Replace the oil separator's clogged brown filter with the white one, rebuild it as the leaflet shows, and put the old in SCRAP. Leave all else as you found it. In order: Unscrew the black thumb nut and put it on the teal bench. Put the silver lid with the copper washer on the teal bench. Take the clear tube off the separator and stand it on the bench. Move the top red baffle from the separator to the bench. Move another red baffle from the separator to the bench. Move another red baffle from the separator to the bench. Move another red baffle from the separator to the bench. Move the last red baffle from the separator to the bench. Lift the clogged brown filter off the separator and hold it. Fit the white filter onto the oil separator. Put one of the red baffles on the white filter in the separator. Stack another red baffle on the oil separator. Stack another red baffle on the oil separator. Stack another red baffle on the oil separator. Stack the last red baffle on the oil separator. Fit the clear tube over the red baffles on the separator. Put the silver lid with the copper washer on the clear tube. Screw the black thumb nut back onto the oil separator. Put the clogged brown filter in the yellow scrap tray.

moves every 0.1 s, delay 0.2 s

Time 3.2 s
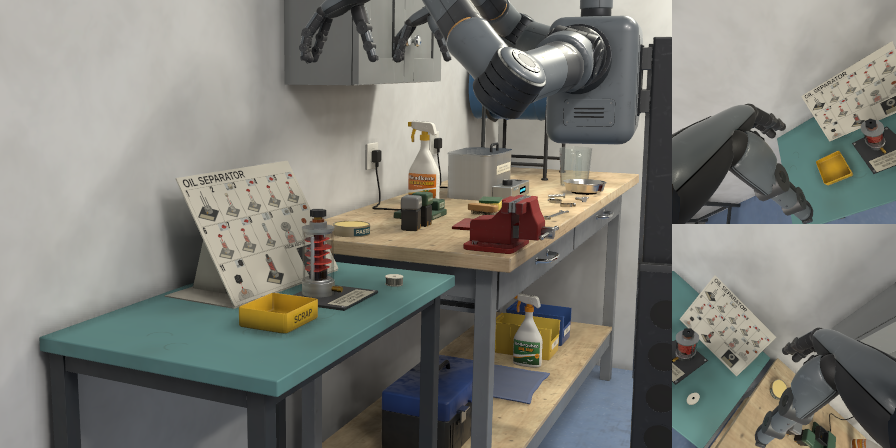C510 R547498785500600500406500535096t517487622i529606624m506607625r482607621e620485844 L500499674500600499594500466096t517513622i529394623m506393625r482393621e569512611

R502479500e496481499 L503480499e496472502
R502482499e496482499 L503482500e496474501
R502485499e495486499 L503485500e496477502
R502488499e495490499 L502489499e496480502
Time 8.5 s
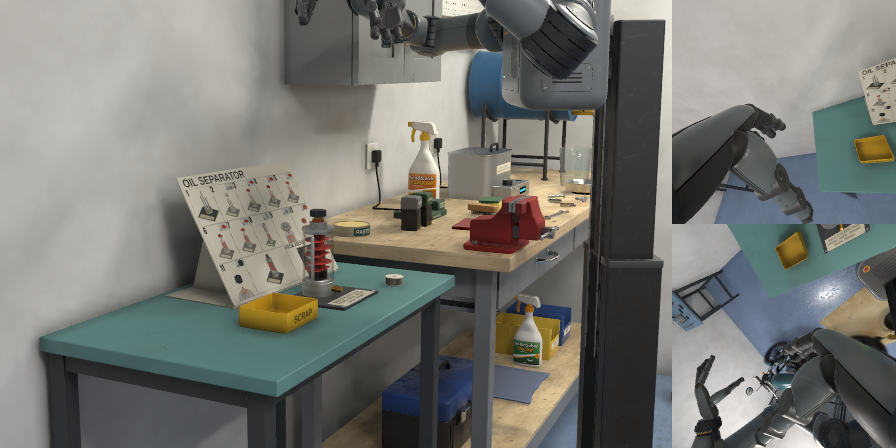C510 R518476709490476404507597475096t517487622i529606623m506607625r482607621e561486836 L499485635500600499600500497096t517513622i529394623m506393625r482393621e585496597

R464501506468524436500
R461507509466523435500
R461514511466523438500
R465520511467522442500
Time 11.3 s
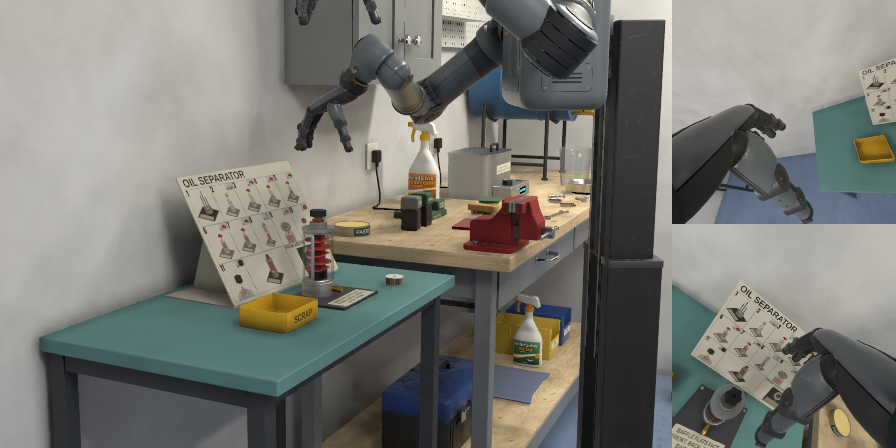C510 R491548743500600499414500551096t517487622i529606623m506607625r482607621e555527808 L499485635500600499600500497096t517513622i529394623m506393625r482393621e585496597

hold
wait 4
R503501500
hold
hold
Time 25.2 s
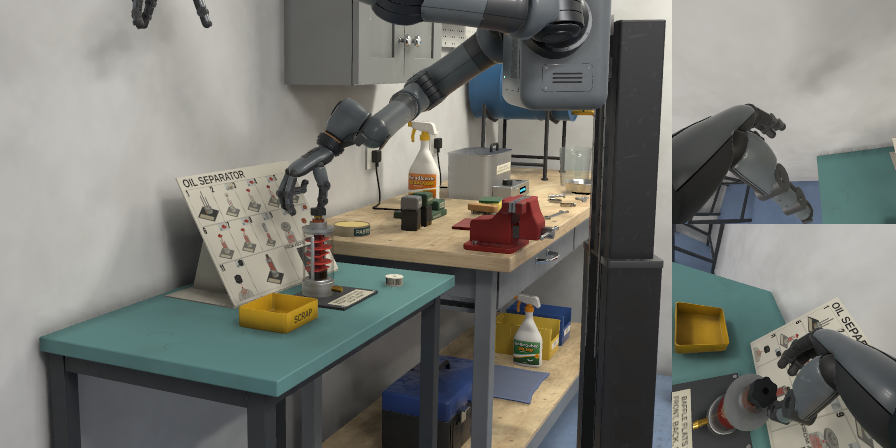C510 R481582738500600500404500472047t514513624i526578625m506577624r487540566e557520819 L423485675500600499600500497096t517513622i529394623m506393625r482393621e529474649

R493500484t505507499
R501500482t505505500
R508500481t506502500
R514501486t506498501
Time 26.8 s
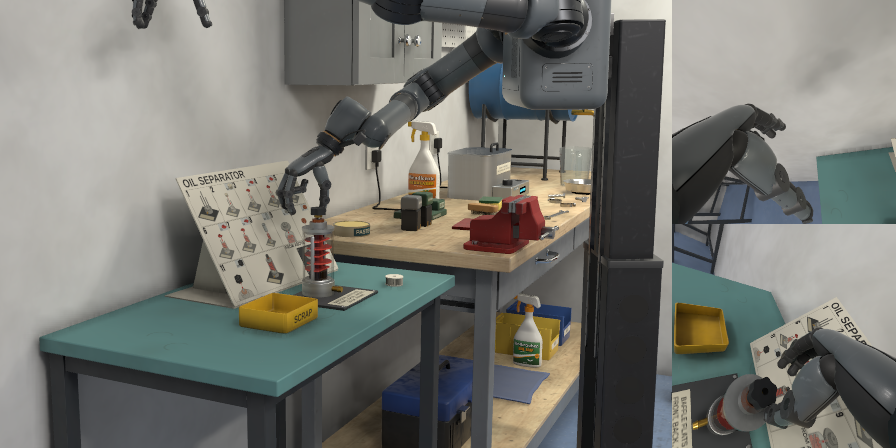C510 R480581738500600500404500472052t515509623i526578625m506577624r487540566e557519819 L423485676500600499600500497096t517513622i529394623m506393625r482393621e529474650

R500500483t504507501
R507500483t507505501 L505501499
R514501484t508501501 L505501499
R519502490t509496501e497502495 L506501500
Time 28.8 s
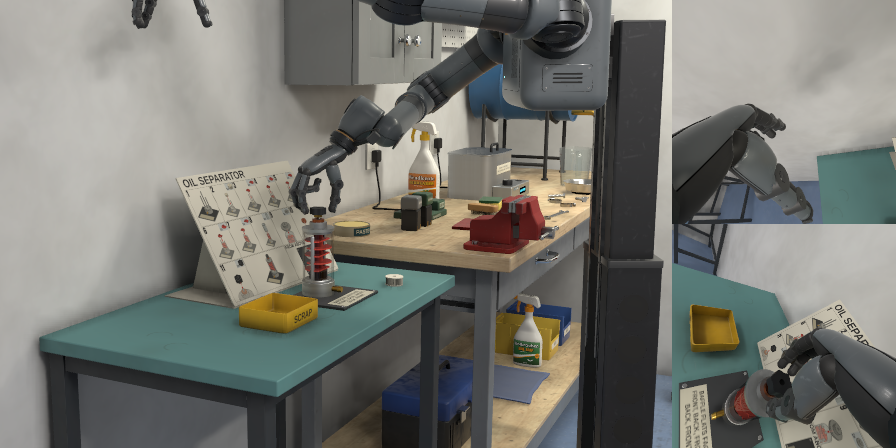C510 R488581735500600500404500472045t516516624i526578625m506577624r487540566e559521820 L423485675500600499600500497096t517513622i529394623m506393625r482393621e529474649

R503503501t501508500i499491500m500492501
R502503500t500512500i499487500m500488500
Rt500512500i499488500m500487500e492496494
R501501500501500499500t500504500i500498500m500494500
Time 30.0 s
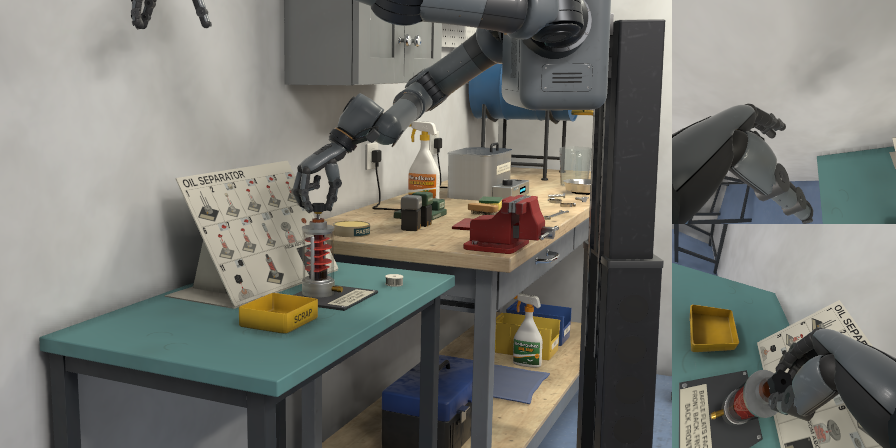C510 R488579735500600500404500472027t517524624i525568625m506566624r487541563e558519821 L423485675500600499600500497096t517513622i529394623m506393625r482393621e529474649

R514494493
R524500486
R534503479t503516496r500501498
R540506476e499513487
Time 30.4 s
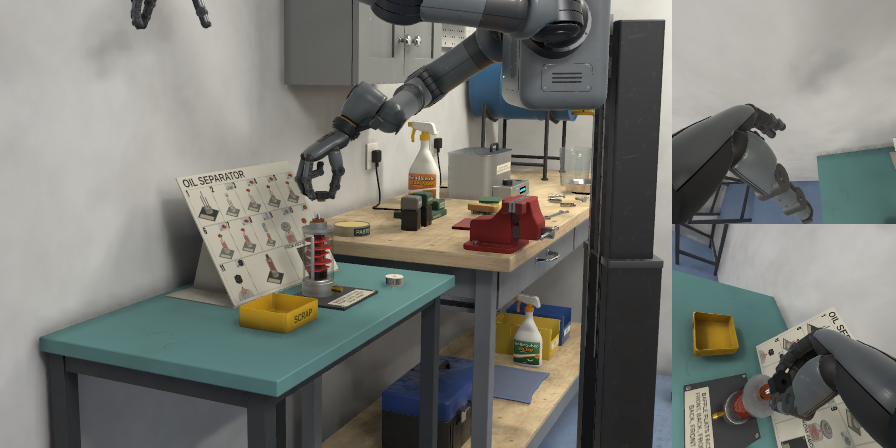C510 R490573734500600500404500472027t516524624i525567625m506566625r487541560e558518821 L423485675500600499600499497096t517513622i529394623m506393625r482393621e529474649

R542510475500501500500e499515484
R537520478500505500500r500501498e501520480
R530532482500509500500e505524477
R522541487500512500500e508525475
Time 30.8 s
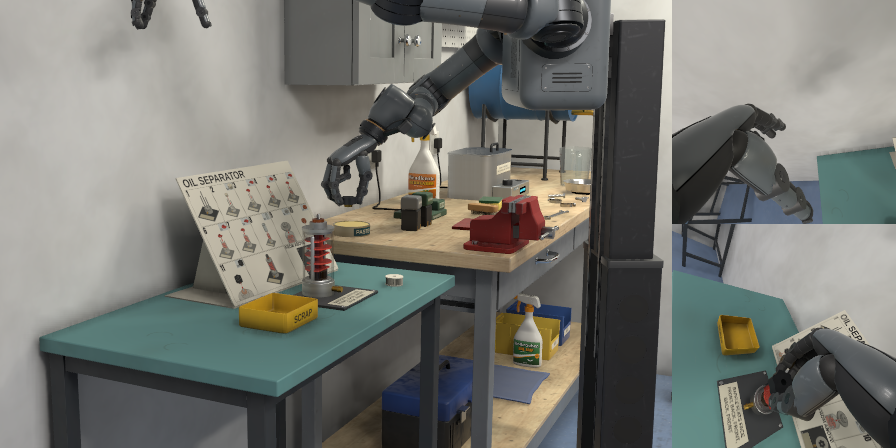C510 R506575723500600500404500472027t516524624i525567625m506566625r487542558e559524817 L423485675500600499600499497096t517513622i529394623m506393625r482393621e529474649

R517546490500515499500e510525474
R515549492500516499500e512524473
R514549492500515500500e512522473
R513548493500513501500e511518474
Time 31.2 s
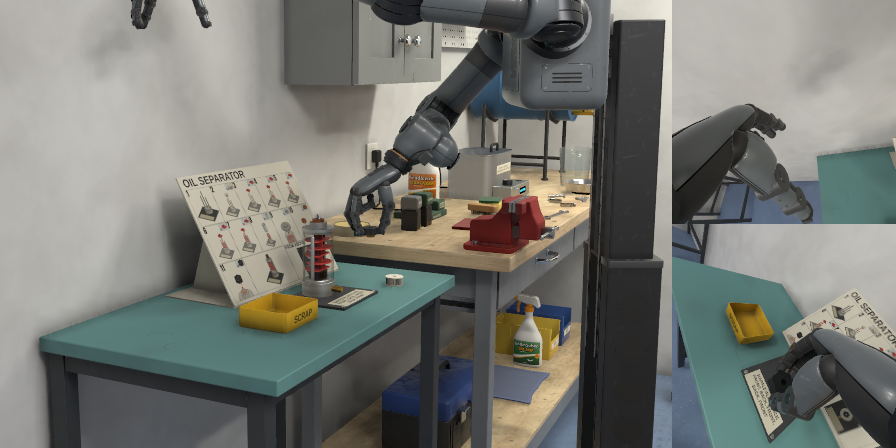C510 R516592717501600500400501491027t517524624i525567625m506566625r486542556e564536807 L423485675500600499600499497096t517513622i529394623m506393625r482393621e529474649

R511545494500510501500e510515475
R507541497500506500500e506510480
R503535499e502505485
R501525501500501500500e500502490
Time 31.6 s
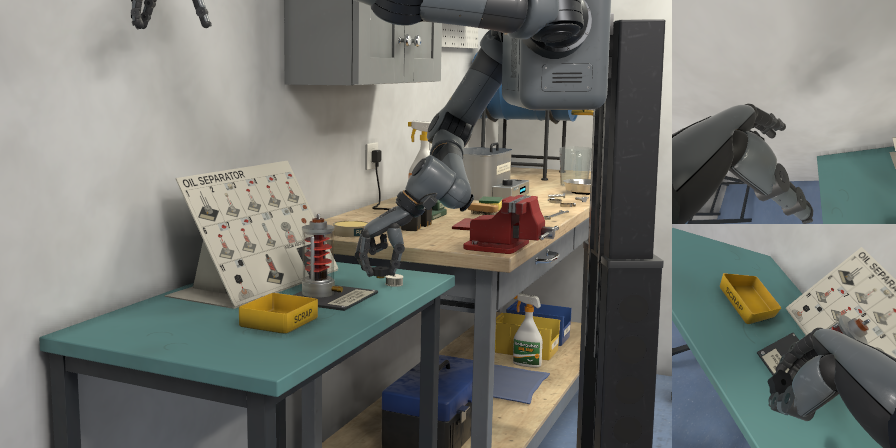C510 R521613714500600500401500511027t517524624i525567625m506566625r486542556e571545797 L423485675500600499600500497096t517513622i529394623m506393625r482393621e529474649

R501516501
R501508500
hold
hold
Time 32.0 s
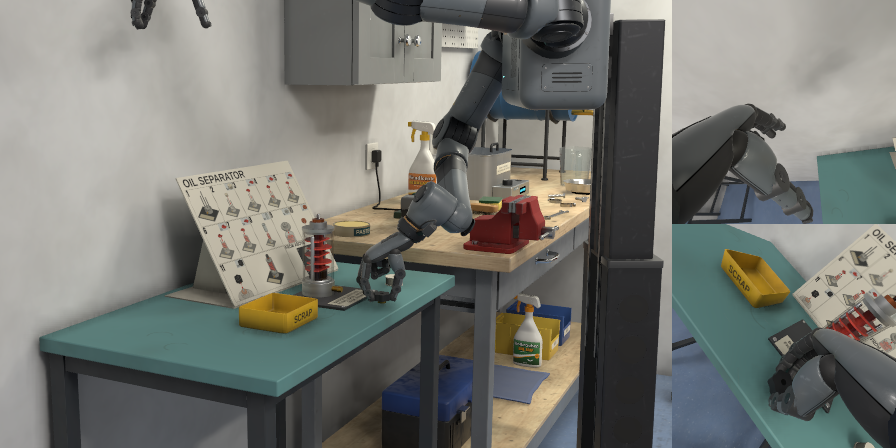C510 R522625714501600501401500513027t517524624i525567625m506566625r486542556e573547792 L423485675500600499600500497096t517513622i529394623m506393625r482393621e529474649

hold
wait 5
R501502500t501508499i500495499m500497499
R501503500t500501500i500499500m500499500
Rt500499500i500501500m500501500
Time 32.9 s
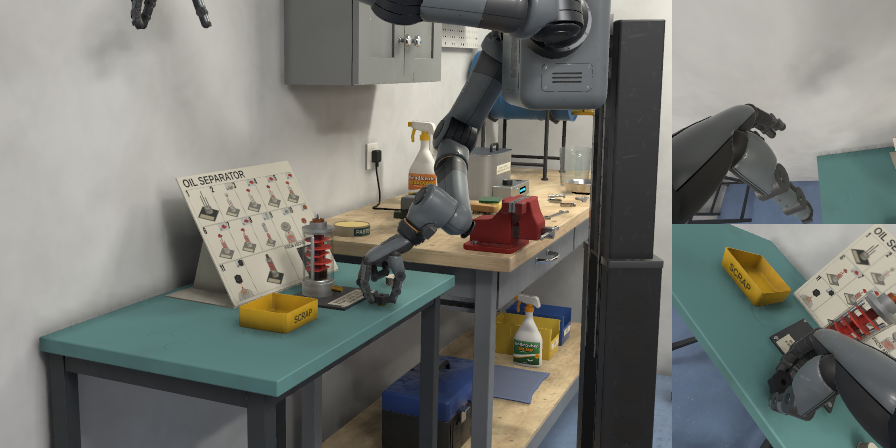C510 R522625714500600500401500513027t517524624i525567625m506566625r486542556e573547792 L423485675500600499600500497096t517513622i529394623m506393625r482393621e529474649

Rt500499500i500502500m500502500
R502501500t500499500i500502500m500503500
R502499500t500498500i500503500m500503500
R501491500t500492500i501509500m500509500r500499504
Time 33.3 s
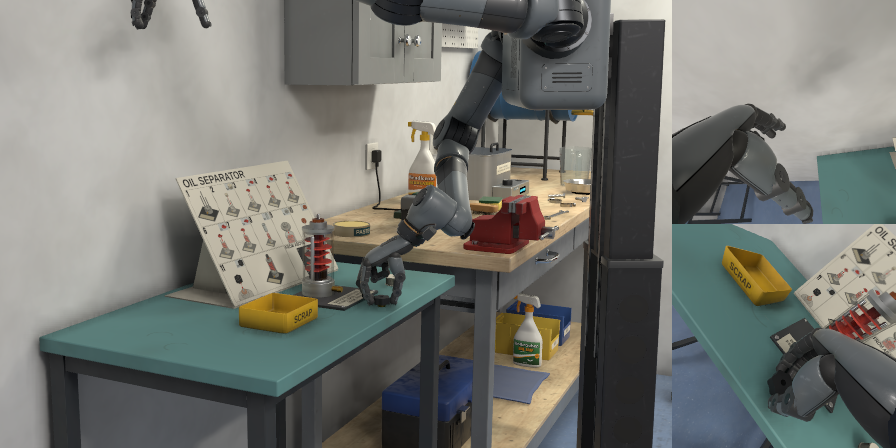C510 R521626714500600501401500513030t516522624i526569625m506568625r486542556e573547792 L423485675500600499600500497096t517513622i529394623m506393625r482393621e529474649

R500481501t501490500i501511500m500512500r500498506
R498469503t501493499i501509499r500497507e490492509
R494459505i500504499r500499506e487490512
R491454506r500500504e486489512
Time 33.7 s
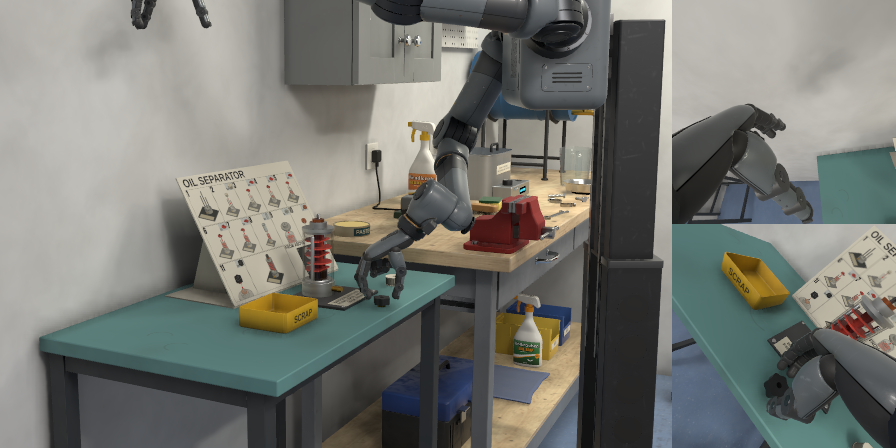C510 R521621713500600500401500513045t516515624i526577625m506576625r487541559e573547793 L423485675500600499600500497096t517513622i529394623m506393625r482393621e529474649

R489453508r500501503e486488511
R488452508e486486510
R488453508e486486508
R488455509e485487507
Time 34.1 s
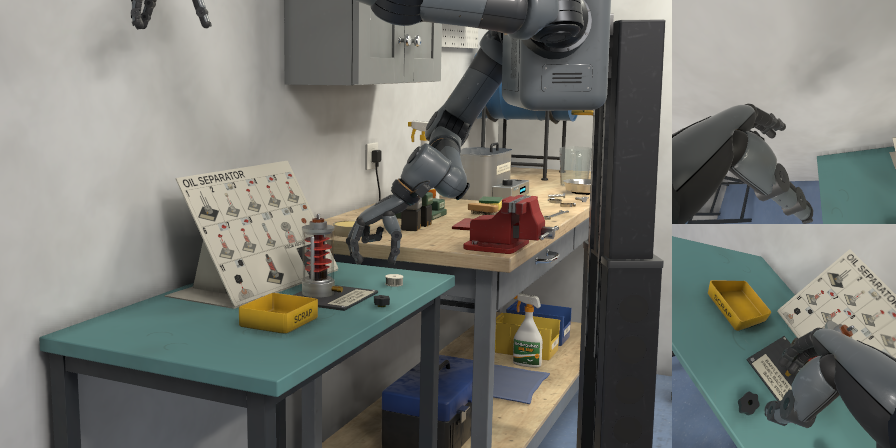C510 R517602716500600500401500513052t517513623i527581624m506581625r487540566e568543800 L423485675500600499600499497096t517513622i529394623m506393625r482393621e529474649

R486457510e485486507
R479465514
R472476518
R469487520
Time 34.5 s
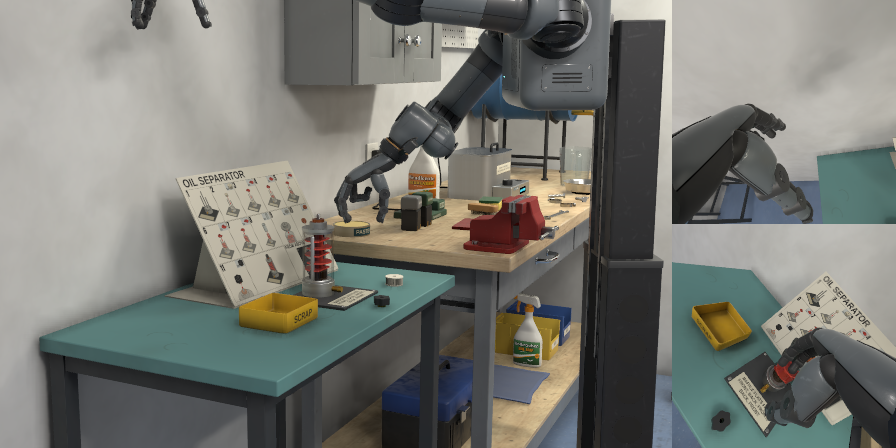C510 R511581720500600500401500513052t517513623i527581624m506581625r487541566e563537804 L423485675500600499600500498096t517513622i529394623m506393625r482393621e529474649

R468496521
R469501520
R472504519e492489505
R481511513500499501500e494493502
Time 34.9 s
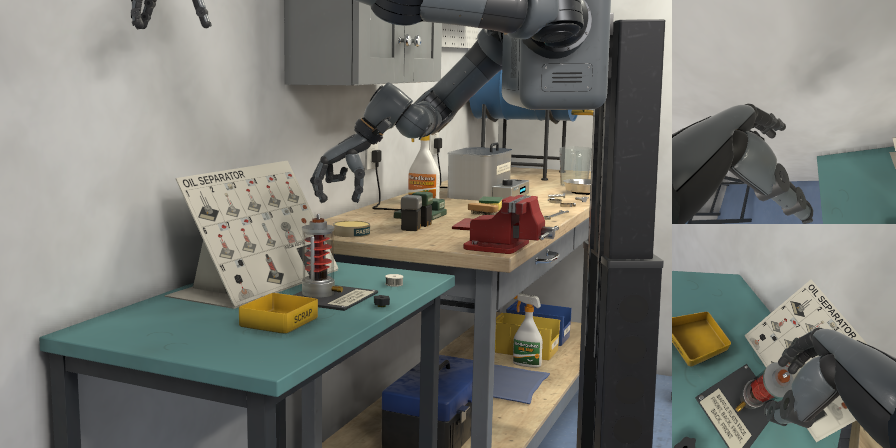C510 R497574729501600500401501513052t517513623i527581624m506581625r487541566e561532809 L423485675500600499600500497096t517513622i529394623m506393625r482393621e529474649

R490519507e497499498
R498523502
R501522500
R502520500
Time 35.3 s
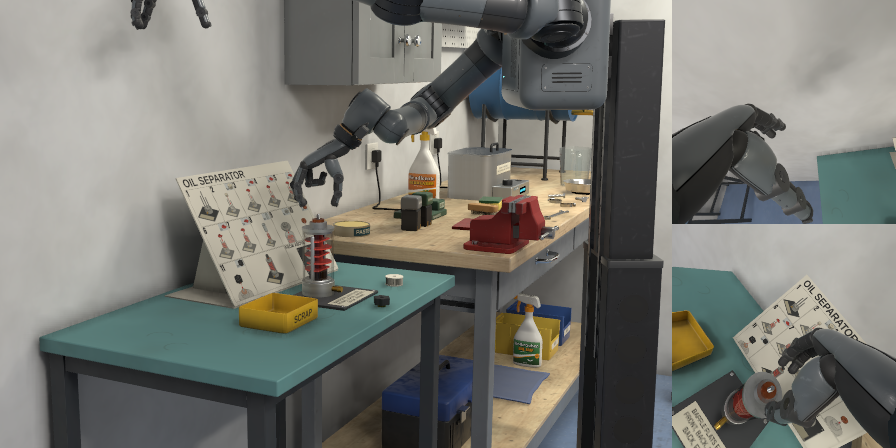C510 R488578735501600501401501512052t517513623i527581624m506581625r487541566e560530811 L423485675500600499600500498096t517513622i529394623m506393625r482393621e529474649

R502517500
R502510500
hold
hold
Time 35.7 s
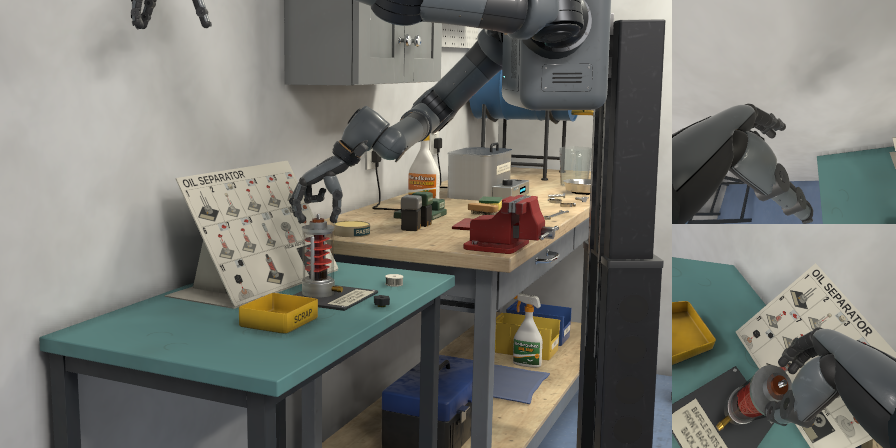C510 R488587735500600501401500512052t517513623i527581624m506581625r487541566e562532810 L423485675500600499600500497096t517513622i529394623m506393625r482393621e529474649

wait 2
R502501501500501500500t500506500i499494500m500494499
R502502501t500511500i499489500m500488499
R501502500t500512500i499488500m500488499
Rt500510500i499489500m500488500
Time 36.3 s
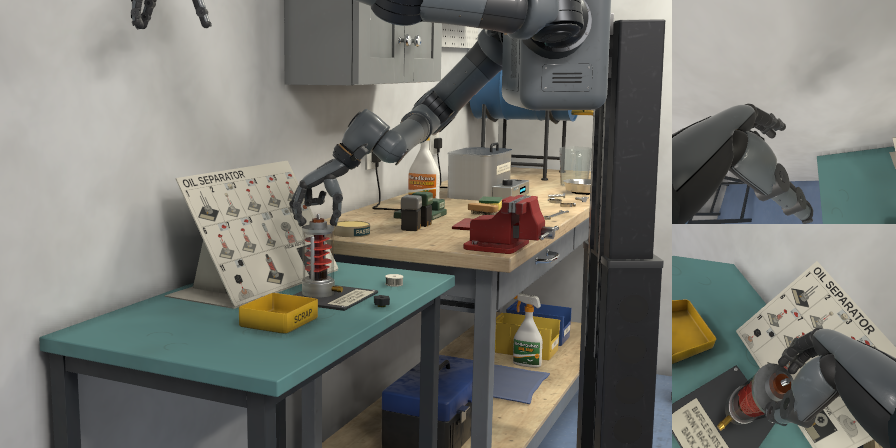C510 R488588735500600500401500513051t517513623i527580624m506580625r487541566e562533810 L423485675500600499600500497096t517513622i529394623m506393625r482393621e529474649

Rt500502500m500497500
Rt500503499i500499499m500500499r500500499
Rt501511497i500497498m500498498r500500497
Rt501511498
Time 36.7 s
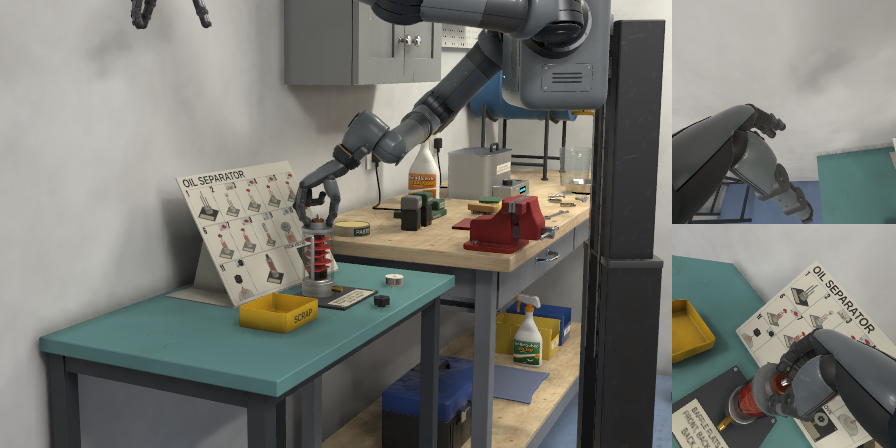C510 R488588735500600500401500513031t517522624i526569625m506568625r487541566e562533809 L423485675500600499600500497096t517513622i529394623m506393625r482393621e529474649

Rt501512498i499493499m500495499r500500497
R501499500r500500497
R501492500
R501484500r500500497
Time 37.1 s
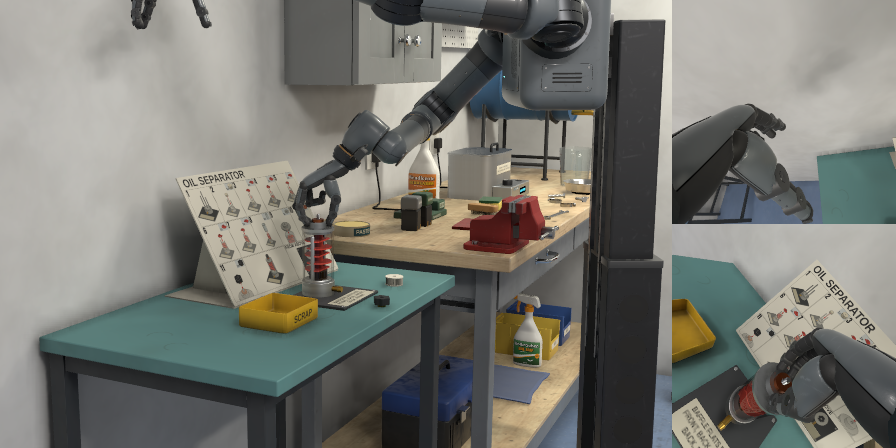C510 R488588735500600500401500513030t517523623i526570624m506569624r487541563e562533809 L423485675500600499600500497096t517513622i529394623m506393625r482393621e529474649

R502476500r500500497e490490500
R502471500t502513497i499493498m500495498
R501470500t502515497i499491498m500494498r500501498
R502474499t502517496m500493498r500501498
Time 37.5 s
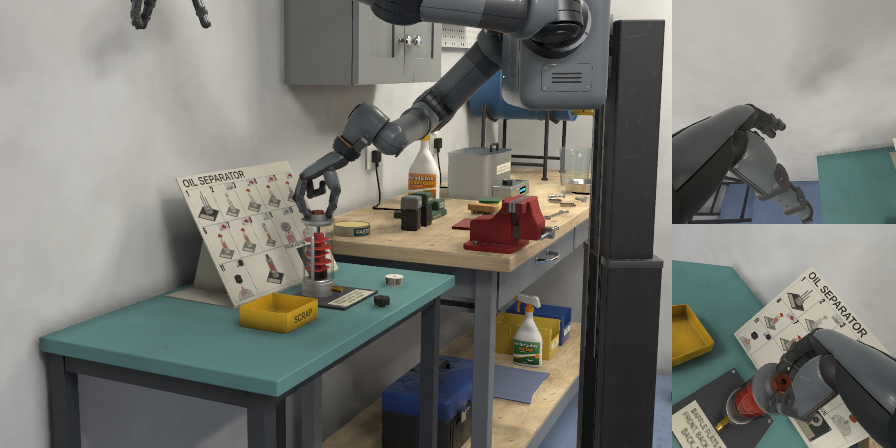C510 R488582735500600500401500513029t516523623i526570625m506568624r487541560e561531811 L423485675501600499600499497096t517513622i529394623m506393625r482393621e529474649

R504484494
R507493487t502517496i499489498m500492498r500501499
R513499475
R518503464e488505472
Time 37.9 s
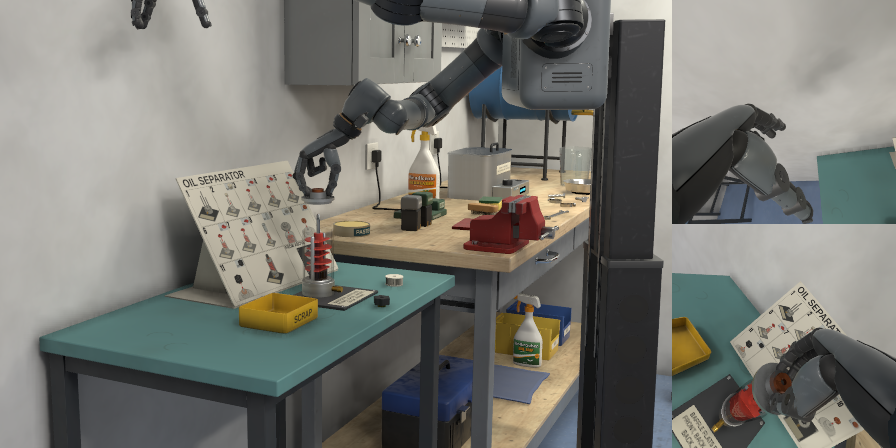C510 R488571734500600500401500513029t516524623i526570625m506568624r487542557e559529811 L423485675500600499600500497096t517513622i529394623m506393625r482393621e529474649

R521506457e487505466
R521509455500499500500
R520520459500496500500
R516531466500494500500
